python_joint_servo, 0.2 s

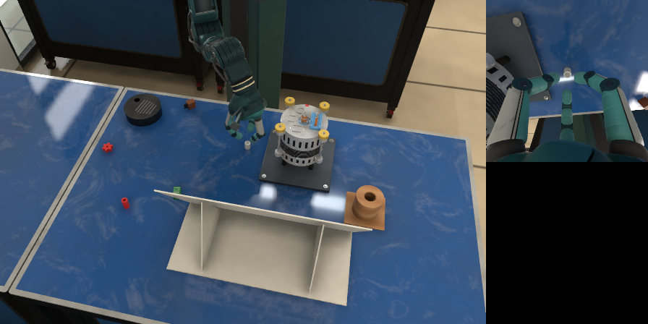R joints -75 13 109 14 -85 161, 161 407 63, 0 0 -100, 13 -99 0, 29, tips 0 -23 153, 20 11 153, -19 11 153. Torso joints 676. Base. Camera 614 1116 981, -33 -53 -78, -84 54 -1
arm.servo_j([-1.309, 0.222, 1.908, 0.248, -1.477, 2.817])
arm.gripper.move(0.029)
arm.move_thumb(0.000, -0.023, 0.153)
arm.move_index(0.020, 0.011, 0.153)
arm.move_middle(-0.019, 0.011, 0.153)
torso.move(0.676)
base.move(0.000, 0.000, 0.000)

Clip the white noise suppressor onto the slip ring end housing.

arm.servo_j([-1.306, 0.201, 1.875, 0.243, -1.421, 2.814])
arm.gripper.move(0.028)
